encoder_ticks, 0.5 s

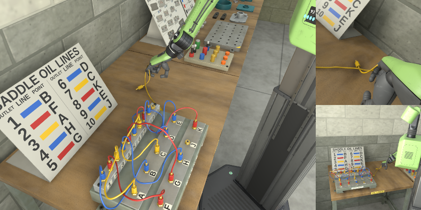R joints -49 68 99 -32 102, 276 -519 39, 4 4 -100, 75 -66 0, 14, tips 17 26 106, 17 67 108, 6 44 75, -10 40 66. Torso joints 869. Base. Camera 810 293 706, -42 -63 -65, -84 54 3
1485,2817,3175,1681,3210,14,17,26,106,17,67,108,6,44,75,-10,40,66,869,0,0,2048

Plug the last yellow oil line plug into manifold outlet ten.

1485,2817,3175,1681,3210,21,7,16,116,21,65,111,5,46,84,-11,42,76,869,0,0,2048
